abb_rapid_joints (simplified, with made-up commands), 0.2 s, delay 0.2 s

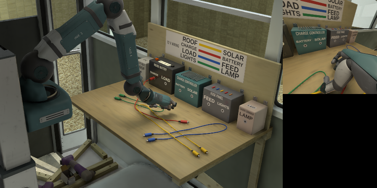R joints 11 49 122 -41 50, 603 -71 25, 45 38 -81, 65 -76 0, 30, tips 16 16 107, 16 79 107, 6 43 74. Torso joints 713. Base. Camera -401 -1137 806, 57 69 -44, 78 -63 1
MoveAbsJ [11.2,49.5,121.6,-41.0,50.3], v10, fine, tool0;
g_MoveTo 30.1;
Set_thumb [15.8,15.8,107.3];
Set_index [15.9,78.6,107.2];
Set_middle [6.4,43.2,74.2];
Set_torso [713.3];
Set_base [0.0,0.0,0.0];

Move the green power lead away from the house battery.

MoveAbsJ [10.5,50.5,120.0,-40.3,50.5], v40, fine, tool0;
g_MoveTo 26.3;
Set_thumb [16.8,19.8,106.3];
Set_index [16.9,73.6,107.2];
Set_middle [6.4,43.2,74.0];
Set_base [-0.1,0.0,0.0];
